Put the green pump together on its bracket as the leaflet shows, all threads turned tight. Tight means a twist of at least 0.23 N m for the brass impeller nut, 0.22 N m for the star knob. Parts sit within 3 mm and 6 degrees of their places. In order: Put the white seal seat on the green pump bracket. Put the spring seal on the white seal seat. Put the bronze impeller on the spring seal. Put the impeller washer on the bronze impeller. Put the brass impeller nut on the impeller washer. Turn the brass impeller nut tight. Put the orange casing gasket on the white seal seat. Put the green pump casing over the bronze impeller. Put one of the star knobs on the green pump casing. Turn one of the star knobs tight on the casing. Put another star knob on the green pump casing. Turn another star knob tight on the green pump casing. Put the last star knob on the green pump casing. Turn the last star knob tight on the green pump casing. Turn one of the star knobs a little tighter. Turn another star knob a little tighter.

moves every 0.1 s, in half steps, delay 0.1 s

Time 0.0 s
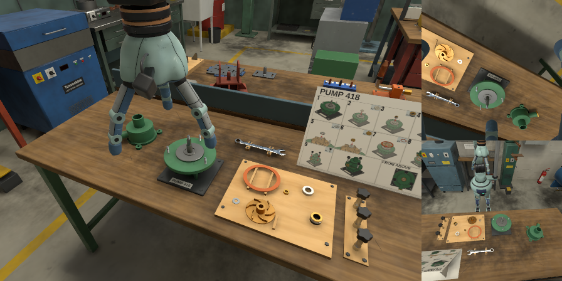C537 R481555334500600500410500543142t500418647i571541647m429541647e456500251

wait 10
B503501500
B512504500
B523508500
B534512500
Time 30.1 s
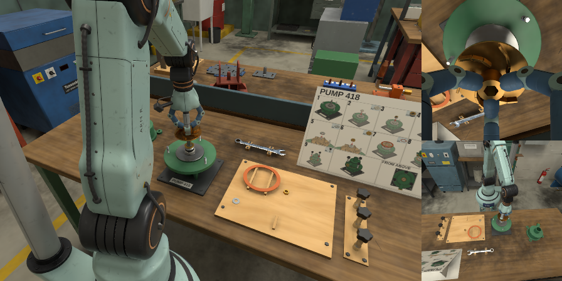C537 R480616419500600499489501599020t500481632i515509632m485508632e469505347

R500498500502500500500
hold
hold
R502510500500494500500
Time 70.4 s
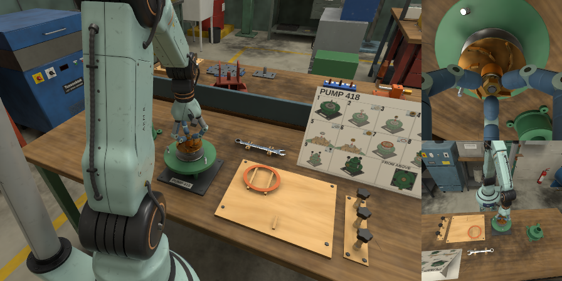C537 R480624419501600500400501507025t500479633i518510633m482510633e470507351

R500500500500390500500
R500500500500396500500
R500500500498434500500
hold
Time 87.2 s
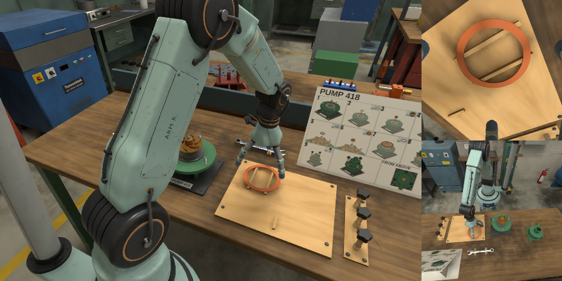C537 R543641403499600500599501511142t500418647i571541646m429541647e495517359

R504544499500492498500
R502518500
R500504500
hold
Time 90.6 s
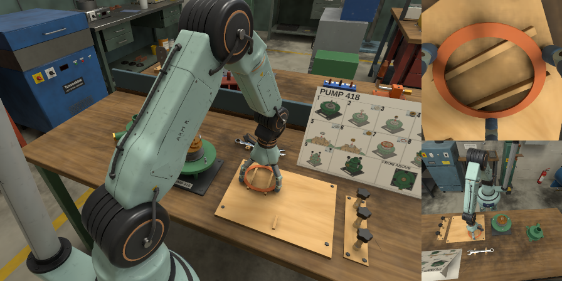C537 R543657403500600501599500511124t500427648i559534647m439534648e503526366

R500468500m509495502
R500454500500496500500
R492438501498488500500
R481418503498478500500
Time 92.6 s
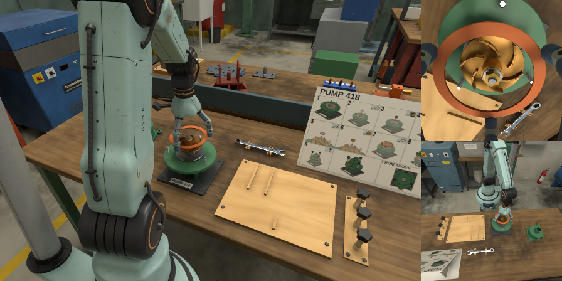C537 R480621419501600499544500590124t500427647i560533648m439534648e470507350

hold
hold
hold
R499522504
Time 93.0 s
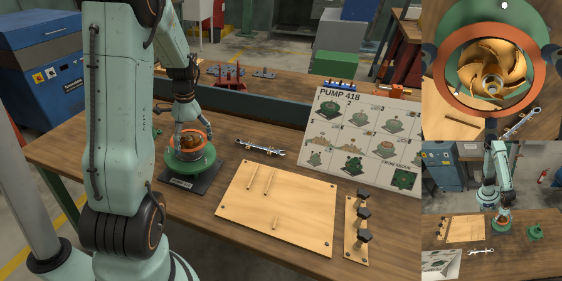C537 R480625419500600500543500590124t500427647i560533648m439534648e470507352

R501544506
R501552504
R500550502
R500538500t500508502i492494501m508493501
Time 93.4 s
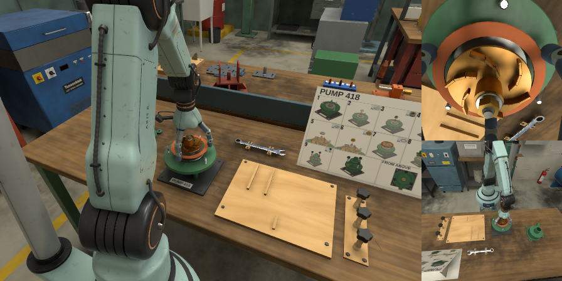C537 R480634419500600499543501590124t500427647i560533648m439534648e471509357

R500522500
R500510498
hold
hold
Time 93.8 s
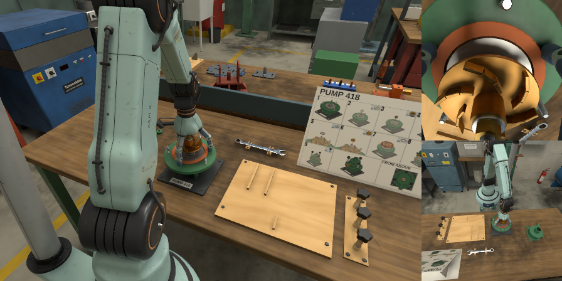C537 R480638419500600500543500590124t500427648i560533648m439533648e472511361

hold
Rt500504501i496497501m504497501
Rt500499500i500500501m501500500
Rt500498500i502501500m498501500
Rt500496500i504502500m496502500
Rt500495500i506504500m494504500
Ri507505499
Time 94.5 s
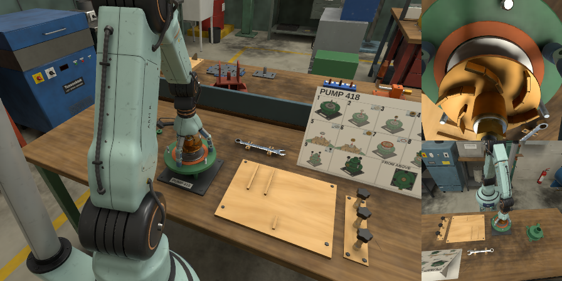C537 R480638419500600500543500590132t500423648i563535648m436535648e472511361

Rt500499499m497503499
hold
hold
hold
R500474500t500513500i490495500m510495500
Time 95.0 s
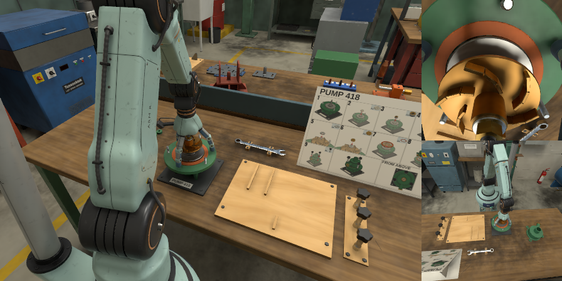C537 R480638419500600500543500590141t500421647i568539647m432539647e472511361

R500444500
R498414500500498500500t500511500i491496500m510495500
R495398503500496500500t500505499i492496499m509495499
R486404512500494500500t500504500i491495500m509495500
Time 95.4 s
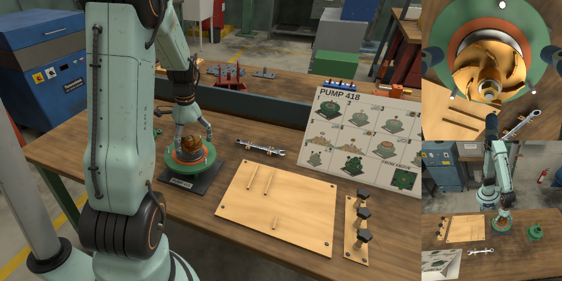C537 R480624420500600500542500591116t500434647i558534647m443533647e470508354

R474426526500494500500t500504500i491495500m510494500
R455456543498492500500t500506500i491494500m511494500
R438486559498490500500t500508500i491495500m510494500
R426512571500490502500t500508500i491495500m509495500
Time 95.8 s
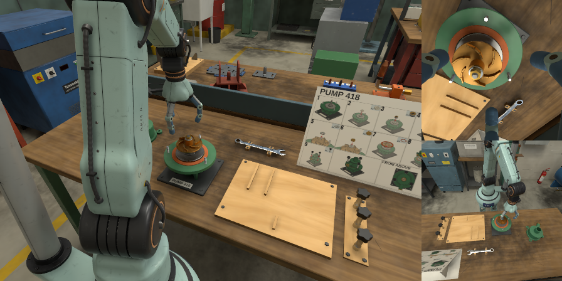C537 R472610427501600500537500593094t500441647i547527647m455526647e468506349

R421528576502490502500t500508500i492495500m504498500
R419534578502488500500t500508500i496498500m504498500
R417534578502486500500t500508500i497498500
R417536578502488500500t500504500
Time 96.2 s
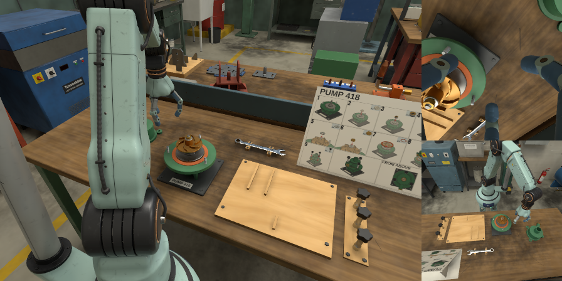C537 R455616443501600500529500596076t500451647i539523647m461522647e464512364

R416536580502488502500t500505500
R418536580502488502500i495497499m504497499
R419534578502488500500i499500500m500499500
R419534576502490500500m499500500
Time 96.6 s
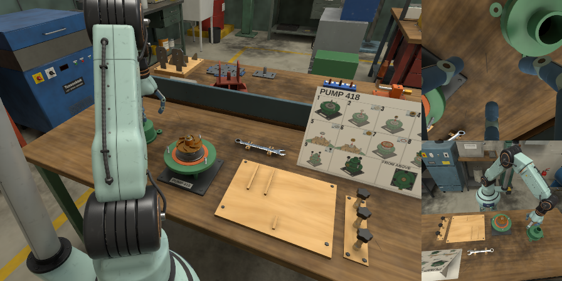C537 R439623458500600499521500598070t500456647i537521647m463521647e455524381

R426534571502492502500
R447534550502494502500i501500500m499501500
R471530530502496500500
R488518514
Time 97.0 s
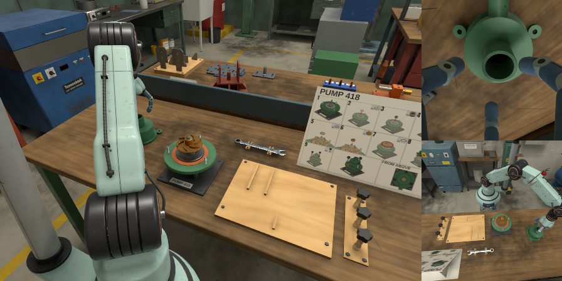C537 R423631474500600499514501599069t500457647i537521647m463521646e446540393

hold
hold
hold
R498516500
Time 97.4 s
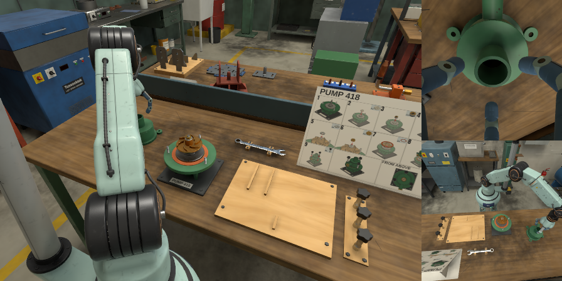C537 R422632475500600500514500599070t500457647i537521647m463521646e445543395

R496534499
R498540500
R500534500
R500520500
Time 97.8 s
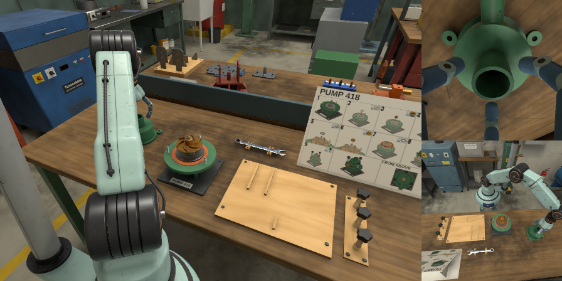C537 R421639475500600500514500599070t500457647i537521647m463521646e445545396

hold
R500500500
hold
Rt500505500i495497500m504498500
hold
Rt500505500i495497500m504498500
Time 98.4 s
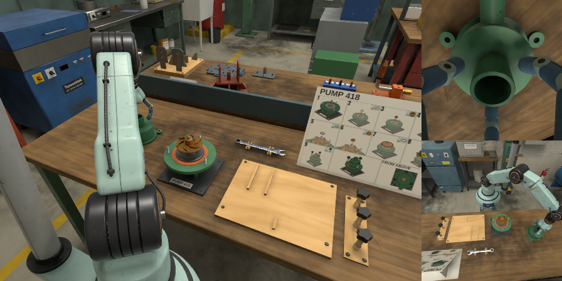C537 R421641475500600500514500599069t500457647i537521647m463521646e445546397

Rt500505500i495497500m504498500
Rt500505500i495497500m504498500
Rt500505500i495497500m504498500
Rt500505500i495497500m504497500
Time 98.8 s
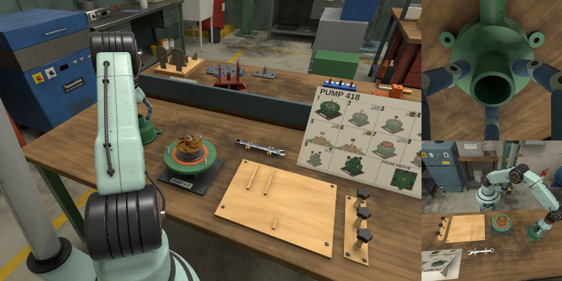C537 R421641475500600500514500599055t500465647i530517647m468518647e445545397

Rt500505500i495497500m504497500
Rt500505500i499500499m504498500
Rt500501500m504498500
Rm504498500
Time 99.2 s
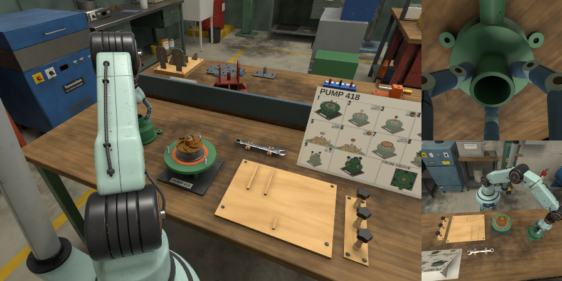C537 R421641474500600500514500599046t500470647i528516647m473516647e445545397

Rt500513495i482489493m515491494
Rt500526488i467481482m529483483
Rt500535481i458476471m539478472
hold
Rt500532482
R500496500
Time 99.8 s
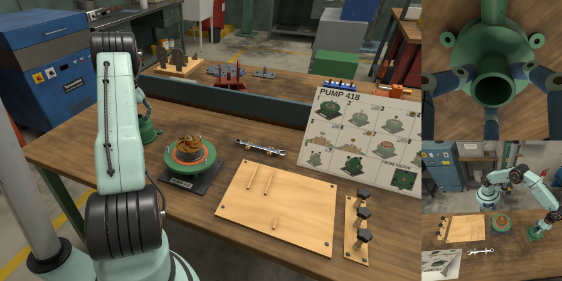C537 R421641474500600500514500599040t500473646i526515646m475513646e445546397

R500484500
R500472500
R500462500
R500450498500498500500
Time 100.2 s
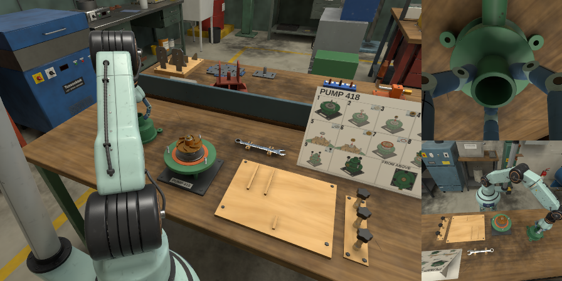C537 R421639475500600500514500599040t500473645i525515646m475513646e445544396

R500428498500492502500
R503408496500488502500
R512398488500484500500t500531483i460475471m539481473
R524396476500480500500
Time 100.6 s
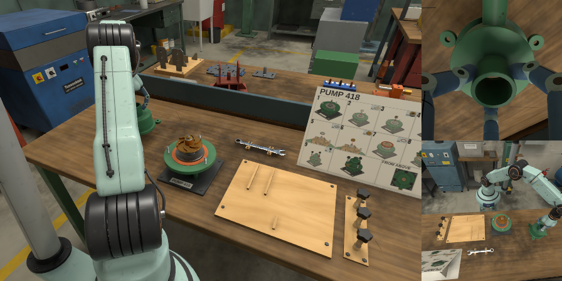C537 R421627475500600500510500600040t500473645i525516646m475513646e446539393

R543408456498478500500
R562428441498478500500
R576444429500478500500
R581456422500476500500
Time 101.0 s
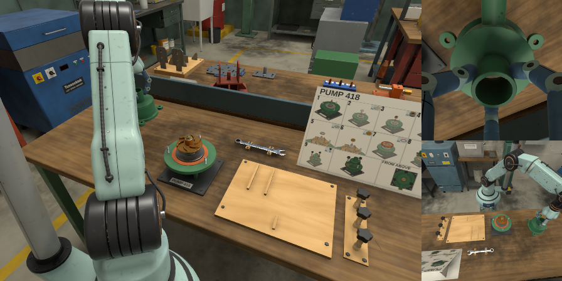C537 R430605466500600500492500600040t500473645i526515646m476514646e452526382

R586460419498474500500
R586462419498472500500
R586462419498472500500
R586462419498474500500
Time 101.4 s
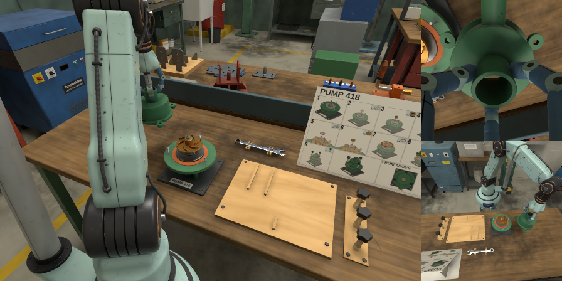C537 R449597449500600501473499596040t500473645i526515646m476514646e461512364

R588462417498476500500
R586464419498476500500
R581474424498478500500
R574492433498480500500
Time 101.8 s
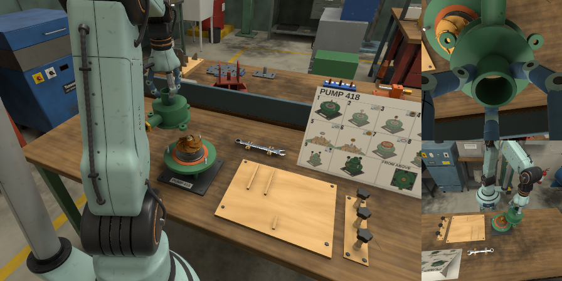C537 R468590431499600501455499589040t500473645i526515646m476514646e467504345

R555530450498484498500
R531560473498488498500t500531484i459476470m539481473
R516566488498492500500
R505552497
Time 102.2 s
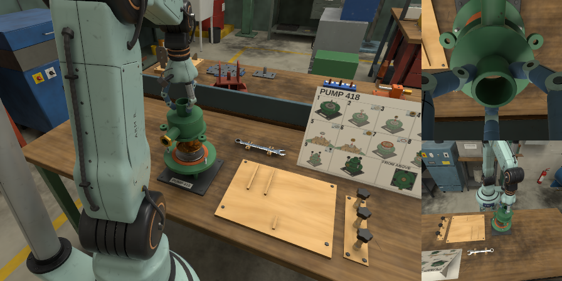C537 R479595419500600501444499583040t500473645i526515646m476514646e468503338

R500526500498500500500
hold
hold
hold
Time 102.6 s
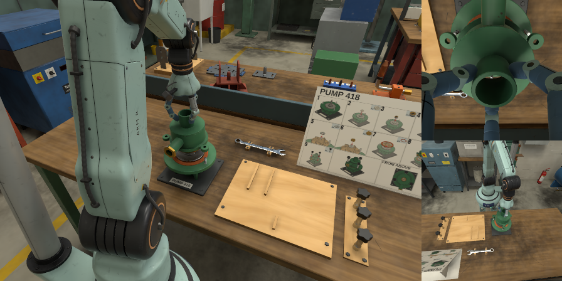C537 R480603419500600500443500582040t500474646i526515646m476514646e468503341

hold
R500498498
R500504498500502500500
R502506500500504498500
R502506500502504498500
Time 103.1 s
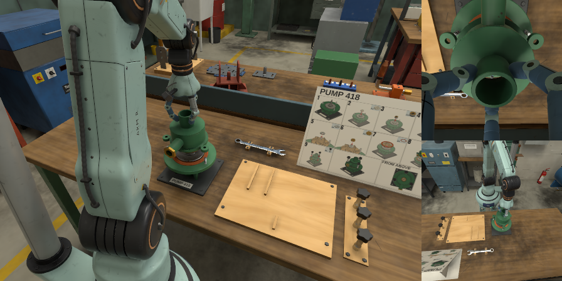C537 R480603419500600500443500582040t500474646i526515646m476514646e468503341

R502506498
R500506498500504500500
R500508498500504500500
R500508500500502500500
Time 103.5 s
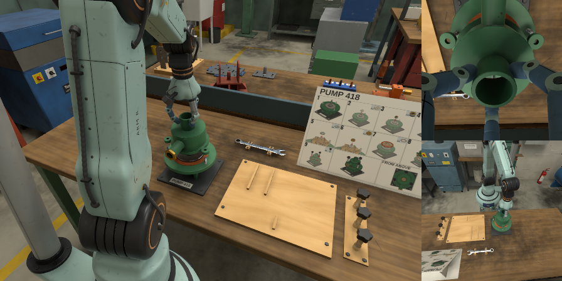C537 R481606419501600501446499584040t500474646i526515646m476514646e468503341

R502506500
R500504500
R500506498
R500508498i458476469m539482473
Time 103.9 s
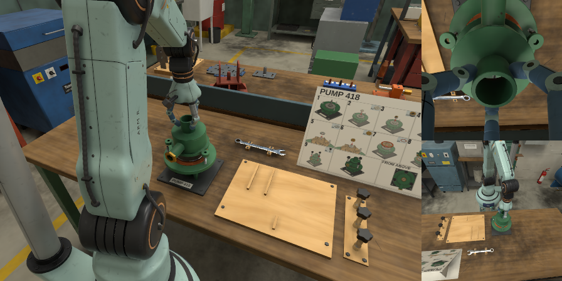C537 R481609419501600502447499584040t500474646i526515646m476514646e468504342

R500508500
R500506500t501530484i458477470
R500506500
R500508498
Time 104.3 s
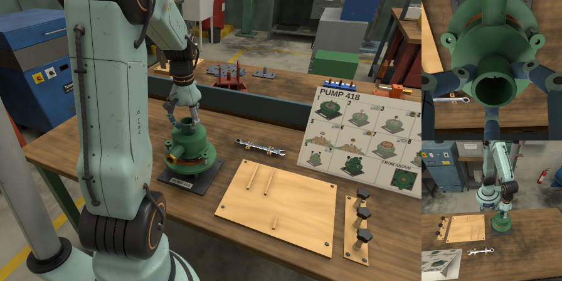C537 R481611419501600502446499584040t500474645i526515646m476514646e469504343

R500496500
R498494500i459477471
hold
hold
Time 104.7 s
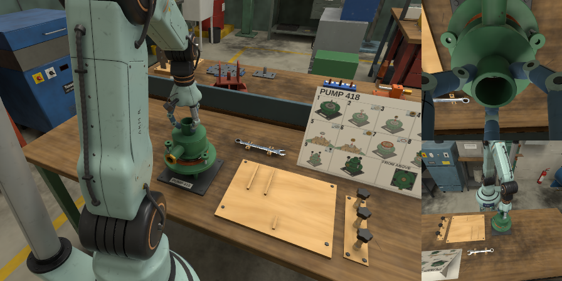C537 R481611419500600502446499584040t500474645i526515646m476514646e469504343

hold
hold
R498480500
R498462500498500500500
R500456498
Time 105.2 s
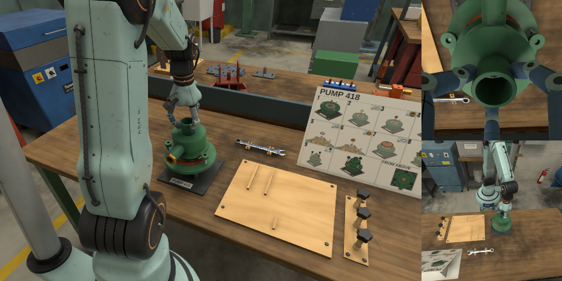C537 R481610419501600502446499584040t500474645i526515646m476514646e469504343

R500464500498500502500
R500478500
R500490500498500500500
hold
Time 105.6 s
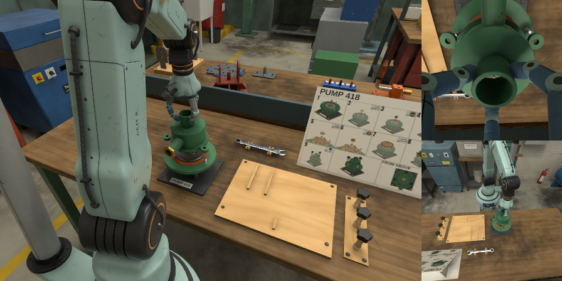C537 R481603419500600500446500584040t500474645i526515646m476514646e468503340

hold
hold
R500500500500498502500
R500506500497496504500t501529485i458477470
R500508498497496504500
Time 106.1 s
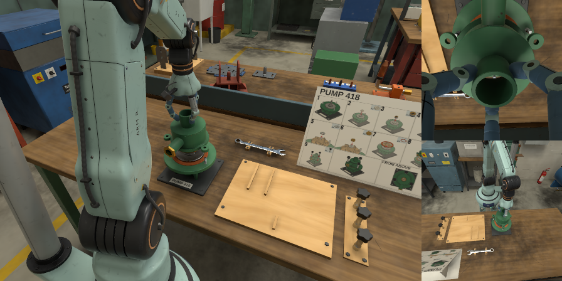C537 R481603419500600500446500584040t500474645i526515646m476514646e468503341

R500506498498496502500
R498506500498496502500
R498506500497496504500
R500506500
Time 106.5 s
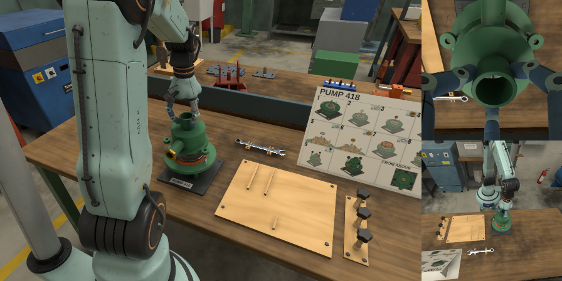C537 R481606419499600498444501583040t500474645i526515646m476514646e469504343

R502508500
R500508498
R500506498
R500506500
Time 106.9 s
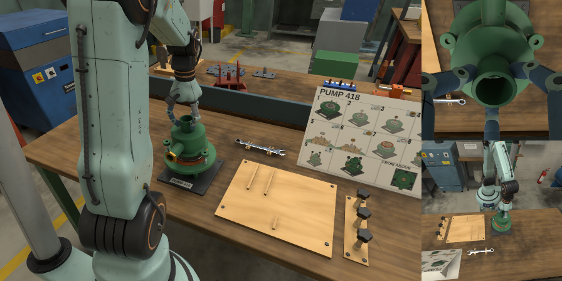C537 R481609419497600498442500582040t500474645i526515646m476514646e469504344

R500508500
R500508500
R500506498
R500506498
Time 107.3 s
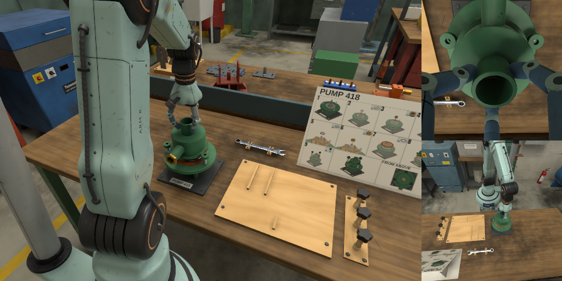C537 R481611419498600498442500582040t500474645i526515646m476514646e469505345

R500508500
R500508500
R500506500
R500506500
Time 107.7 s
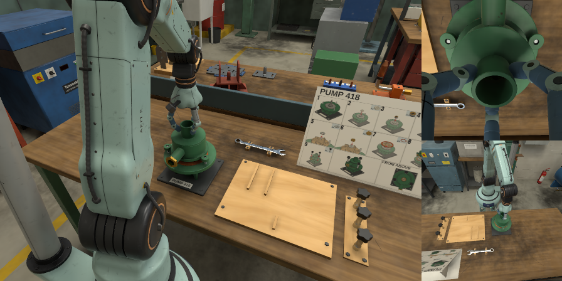C537 R481614419497600498442500582040t500474645i526515646m476514645e469505347

R500506498
R500506498t501529486i458478470m539482474
R500506500
R500508500
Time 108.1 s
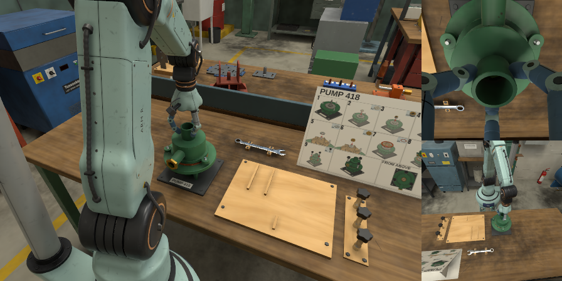C537 R481616419497600498442500582040t500474646i526515646m476514646e470506348

R500506500
R500496500
hold
hold
hold
